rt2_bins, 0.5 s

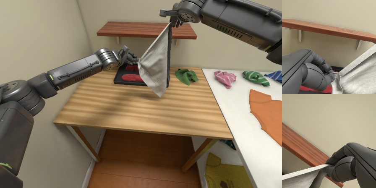R 707 -66 1300, 51 11 -85, 86 -1 52, 0, tips 14 46 100, 17 51 107, 4 40 102, -11 41 102, -24 43 92. L 706 85 1130, 34 -73 -59, -94 -33 -13, 0, tips 14 -41 101, 17 -48 105, 4 -47 105, -10 -43 102, -24 -44 92. Base. Head 6 45. Camera 137 9 1452, 71 7 -70, 10 -100 0

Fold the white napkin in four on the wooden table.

0 132 139 142 123 123 125 255 128 128 128 128 128 128 128 128 128 128 128 128 128 128 128 130 102 117 77 129 148 255 128 128 128 128 128 128 128 128 128 128 128 128 128 128 128 128 128 128 128 128
